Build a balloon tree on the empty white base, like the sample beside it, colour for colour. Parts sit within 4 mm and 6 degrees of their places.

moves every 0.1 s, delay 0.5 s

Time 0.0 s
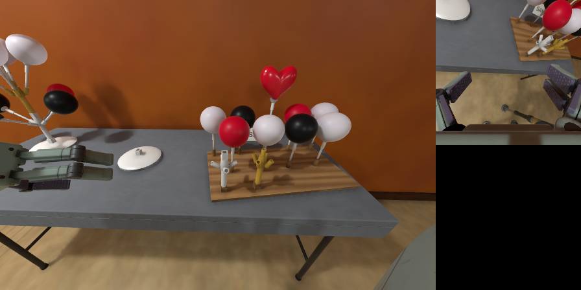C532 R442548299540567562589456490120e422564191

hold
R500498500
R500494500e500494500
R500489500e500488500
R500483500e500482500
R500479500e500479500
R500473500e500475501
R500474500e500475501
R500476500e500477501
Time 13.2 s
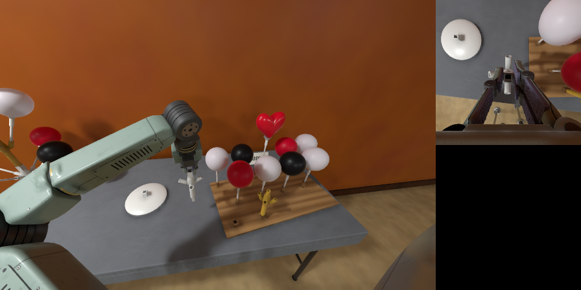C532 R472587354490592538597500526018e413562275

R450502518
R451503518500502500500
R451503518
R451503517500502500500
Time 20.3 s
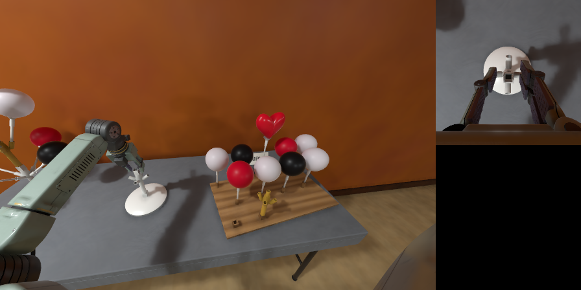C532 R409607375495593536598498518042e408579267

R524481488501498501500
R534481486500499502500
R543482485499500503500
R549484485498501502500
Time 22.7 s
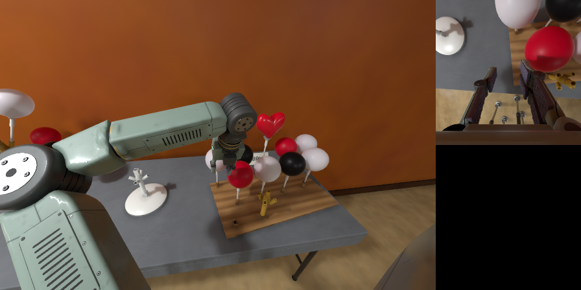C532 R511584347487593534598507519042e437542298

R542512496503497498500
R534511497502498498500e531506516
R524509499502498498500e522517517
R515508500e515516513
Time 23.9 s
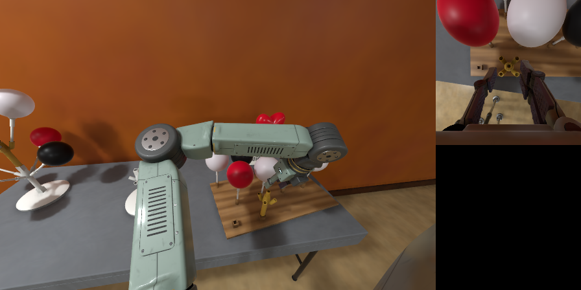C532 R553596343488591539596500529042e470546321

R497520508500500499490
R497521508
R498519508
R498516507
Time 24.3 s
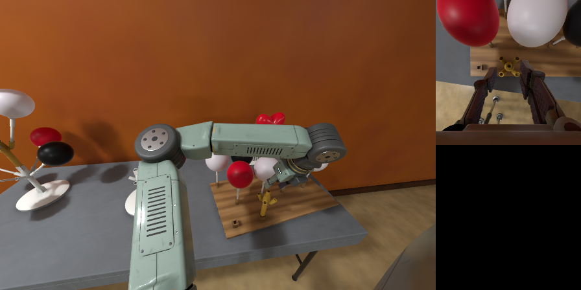C532 R553598344488591539596500528042e469547321

R498512505
R499506503
hold
R500500500
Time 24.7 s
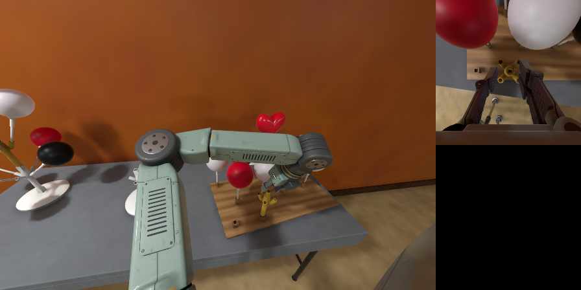C532 R551606347489591539596500529032e468552322

R500500500500500500468
R500500500
hold
hold
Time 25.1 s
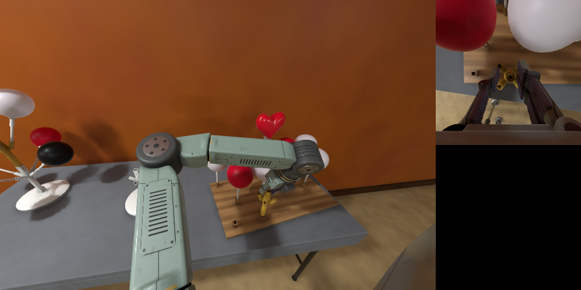C532 R551610349489591539596500529032e467553323

hold
hold
hold
hold
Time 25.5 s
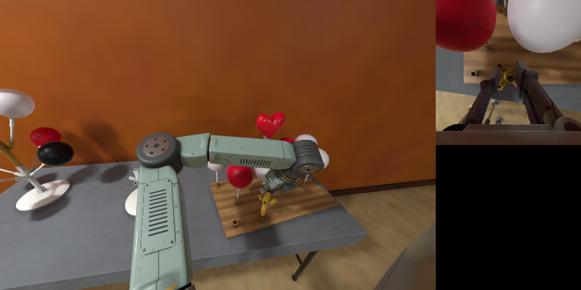C532 R551610349489591539596500529020e467553323

hold
hold
R500491500
R500481500
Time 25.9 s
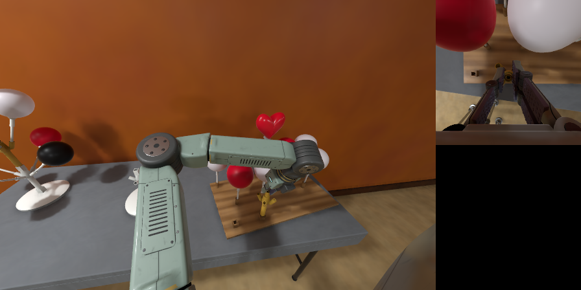C532 R551610349489591539596500529014e467553323

R499471499
R496464499500501500500
R487457499499502498500
R477455498497503495500e471495486
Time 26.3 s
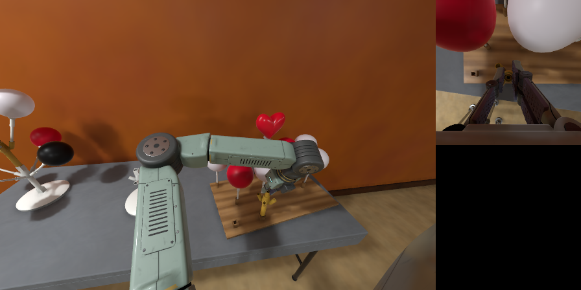C532 R551609349489591539596500528013e467552323

R465459497495503493500
R458464496495504492500
R454471496495504491500
R450474497496504490500
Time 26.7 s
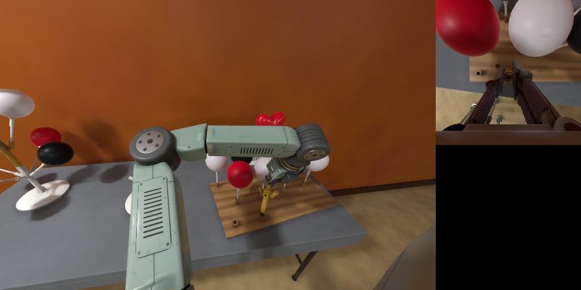C532 R548594349491592539596498527013e464547319

R447478500497503490500e450514465
R446482502498502491500e454514462
R446485504500501491500e458513459
R446487508502500492500e463511458
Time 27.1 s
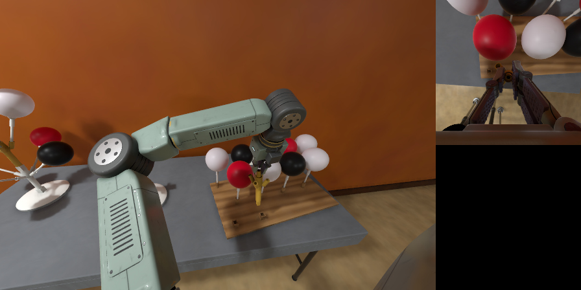C532 R532579347504594533597488522013e446549310

R445489513505498495500
R448491517508496498500
R449492522509495502500
R449492524508494505500
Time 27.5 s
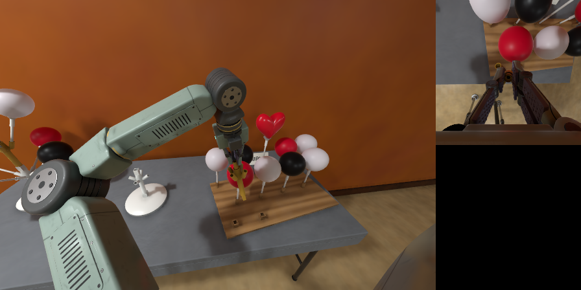C532 R510570347519593531595475519013e426556295

R448492524507495507500
R448492523506496508500
R446491522504497508500
R447491519502498508500
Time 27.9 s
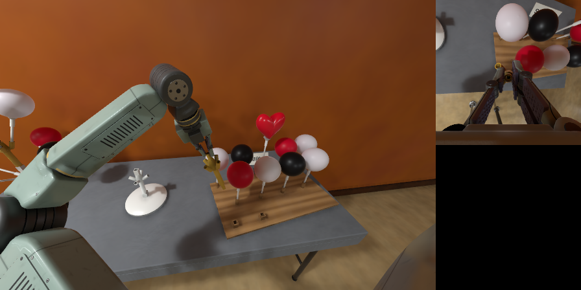C532 R487566354521589541593469520013e416561281

R445491517501499509500e499497495
R445492516500500508500
R445492515499501507500
R446492513498501507500
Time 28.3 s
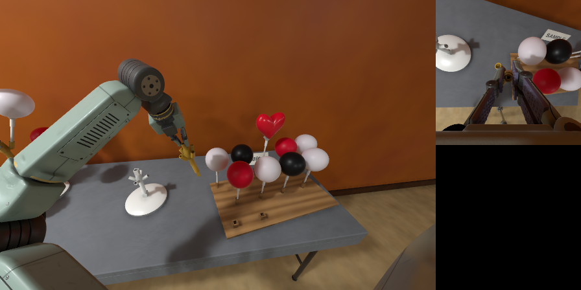C532 R464563363510587549594476523013e413561275

R445492512497502507500
R446493511496502506500
R452495509496502505500
R459496507497502505500
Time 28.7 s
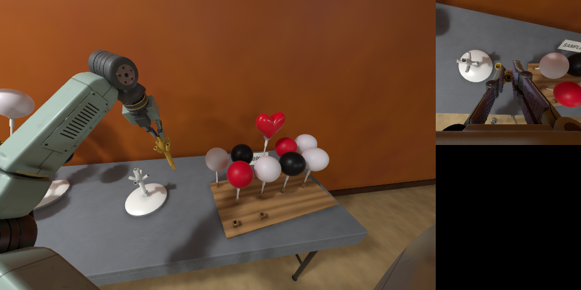C532 R441559370501588548596487523013e413559273

R469499505497502504500
R479503504
R489508503499501501500
R497512501
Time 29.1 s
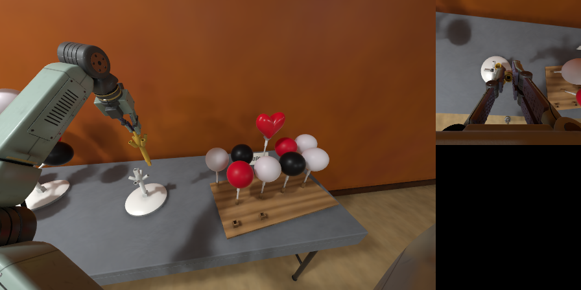C532 R418556374495590543598496520013e415554275

R500509500
hold
R501500500
hold
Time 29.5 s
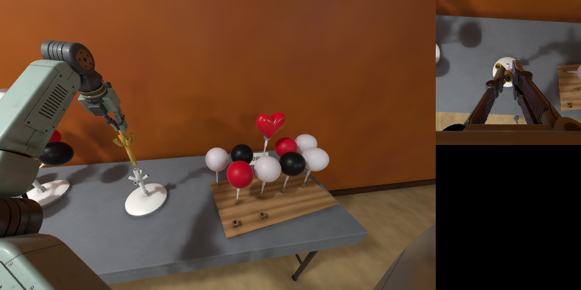C532 R408557375493591540598499518013e416553277

hold
R500502500500501500500
R501504500500502501500
R501505500
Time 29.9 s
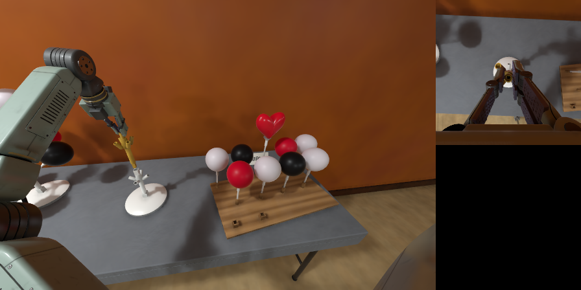C532 R408560375493591540598500518013e416555276

R500505500
R500506500
R500506500
R500506500
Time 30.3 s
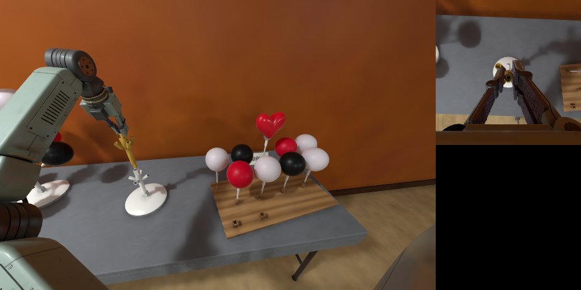C532 R408561375493591540599500517013e415555276

R500505500
R500506500
R500506500
R500506500
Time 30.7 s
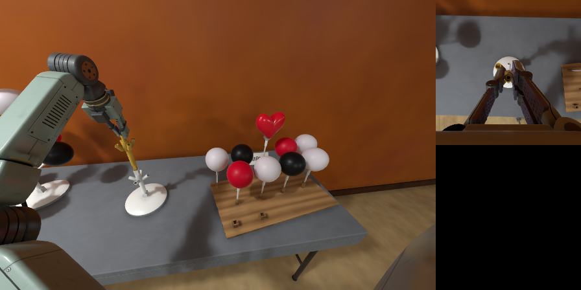C532 R408563375493591540599501516013e414557275

R500505500
R500506500
R500506500
R500506500
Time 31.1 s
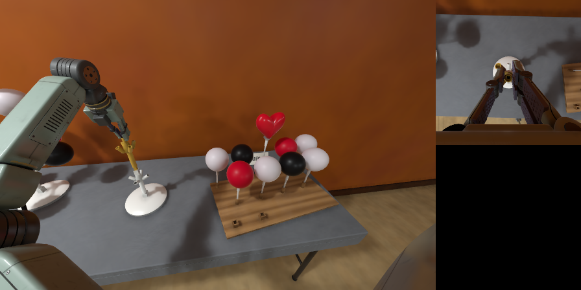C532 R408566375493591540599500516013e414558274

R500506500e498508500
R500506500
R500506500
R500500500
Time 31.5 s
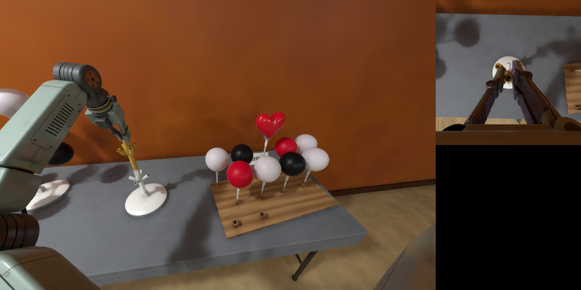C532 R408568376493591540599501516013e413560274

R499500501
hold
hold
hold
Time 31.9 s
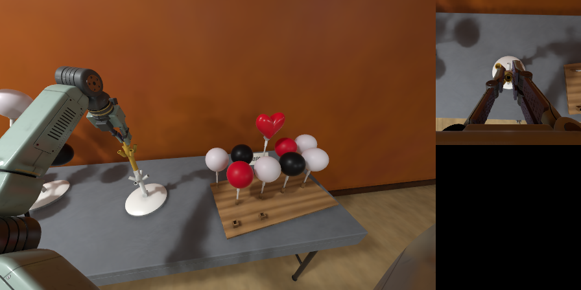C532 R408569376493591541599501516013e412562274

hold
R500500500500500500529
hold
hold
hold
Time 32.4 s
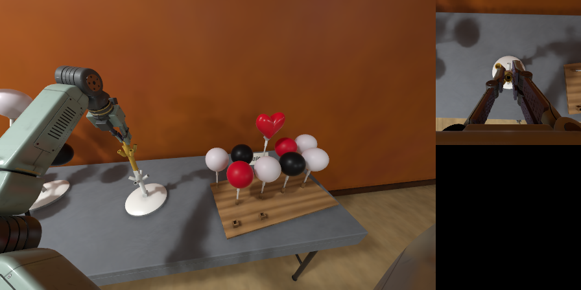C532 R408569376493591540599501516013e413561274

hold
hold
hold
hold
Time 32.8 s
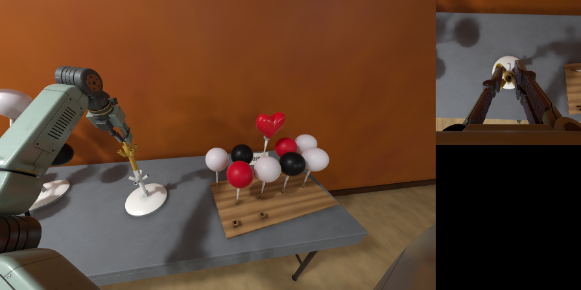C532 R408569376493591540599501516029e413561274

hold
R500492496500500499492
R501483492
R502475489500500500500
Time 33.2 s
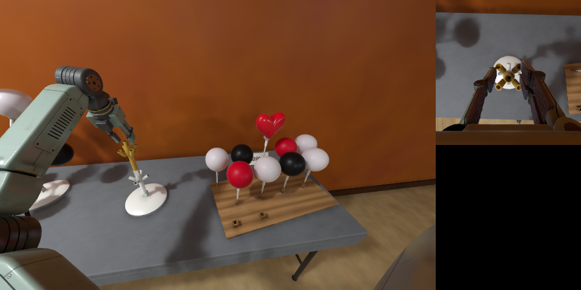C532 R408569376493591540599501516042e413561274

R503473488
R509477488500499501500
R518482489501498501500
R532487488502498501500
R543492487501499501500
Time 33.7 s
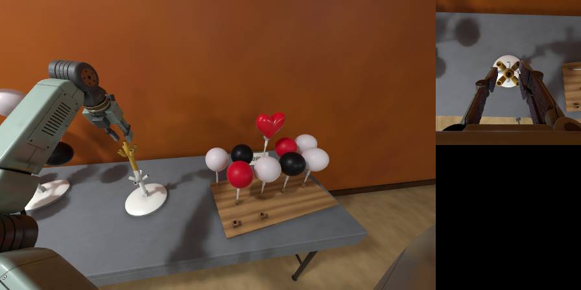C532 R409563373493591541599500516034e413558273

R551496486500500502500e502485489
R555501487e503484491
R556504486500501501500
R557507487500503501500
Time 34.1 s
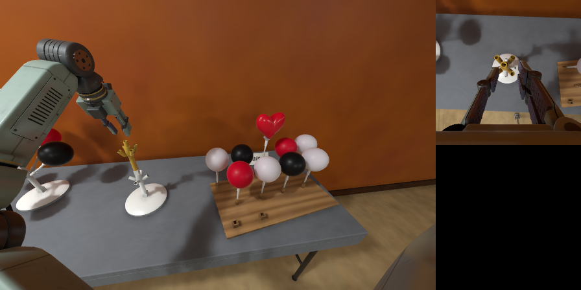C532 R416555368491590542598501518034e414554270

R557509488500503501500
R558511489500503500500
R555512490500503500500
R555514490501504501500
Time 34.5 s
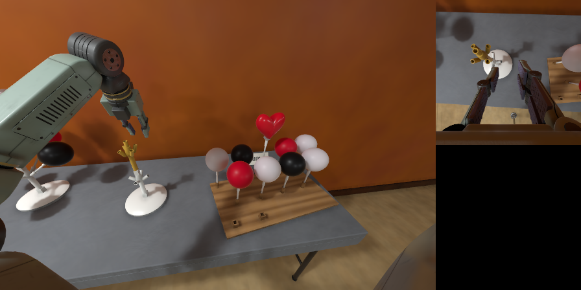C532 R439555362489590542598504518035e414549267

R555515489502504501500e509498518
R555516490502504500500e510503525
R554517491503503500500e512500525
R555518491504503500500e515495523
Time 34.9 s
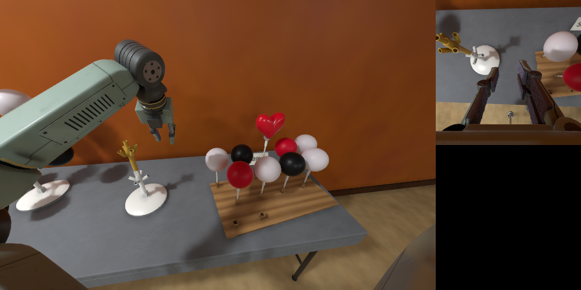C532 R463559358489589543599505514035e417546270

R555519491505503500500
R553519492505503500500e519492524
R553520493506503500500e523497531
R552521494507503500500e526505537
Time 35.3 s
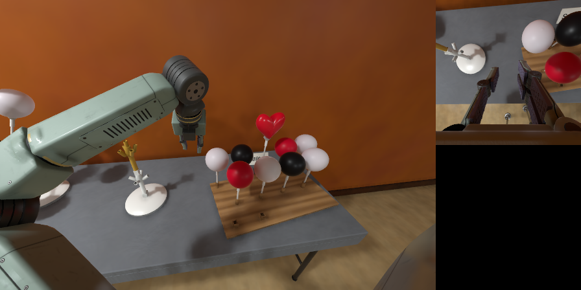C532 R486566354490588547599507510034e421545279

R553523494508503499500e531508540
R551523495508503499500e534501534
R551523496509503499500e540503535
R552524496510502500500e545508538
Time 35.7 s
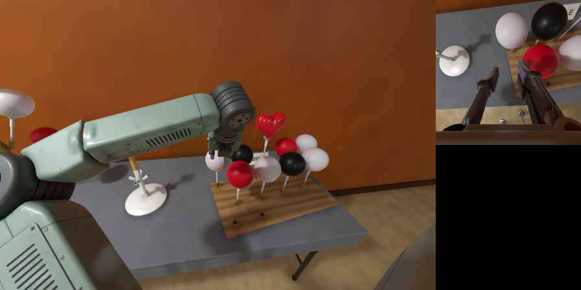C532 R509574350491583555600507506034e430542290

R551526498510502499500e550505533
R551527499511502499500e553499526
R550527500513502499500e557498522
R549528502513501499500
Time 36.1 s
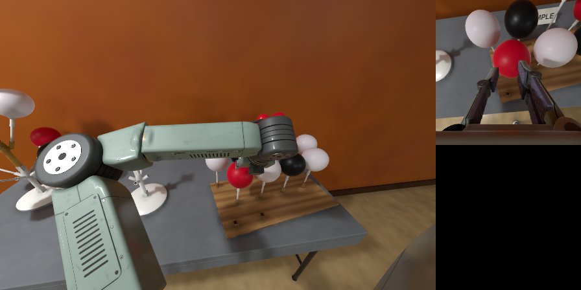C532 R531584348493576565600506503034e445543307

R549530505514501498500
R547530507514501498500
R545530511515501498500
R543531516515500498500e559518506
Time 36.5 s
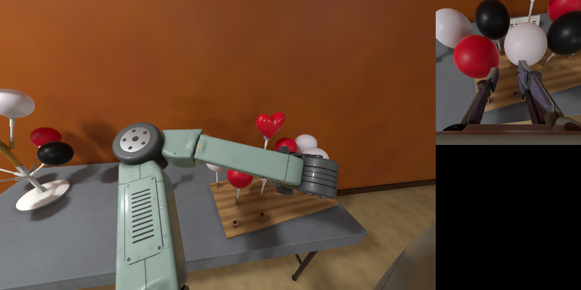C532 R553595348495564577600506502034e468544319

R539532522515500498500e554521503
R533530528514500498500e544524501
R523525531510500499500
R514518531507500499500
